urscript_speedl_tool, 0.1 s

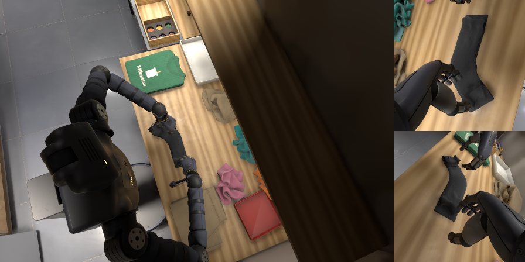R 29 1294 211, 0 100 1, -25 -1 97, 55, tips 15 12 124, 21 81 125, 4 82 125, -12 82 122, -28 84 109. L -101 1296 443, -36 92 14, -85 -39 36, 52, tips 15 -13 124, 21 -80 125, 4 -81 125, -13 -81 122, -27 -83 109. Base. Camera 2136, 7 95 32, 100 -7 0

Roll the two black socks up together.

speedl(in_tool([0.000, 0.000, 0.000, 0.00, 0.00, 0.00]), a=5) # right
rq_move(108) # right
set_thumb([0.000, 0.000, 0.000]) # right
set_index([0.000, 0.000, 0.000]) # right
set_middle([0.000, 0.000, 0.000]) # right
set_ring([0.000, 0.000, 0.000]) # right
set_little([0.000, 0.000, 0.000]) # right
speedl(in_tool([0.001, 0.025, 0.007, 0.60, -0.01, 0.01]), a=5) # left
rq_move(103) # left
set_thumb([0.000, 0.000, 0.000]) # left
set_index([0.000, 0.000, 0.000]) # left
set_middle([0.000, -0.015, 0.000]) # left
set_ring([0.000, -0.014, 0.000]) # left
set_little([0.000, -0.014, 0.008]) # left
set_base([0.000, 0.000, 0.00])
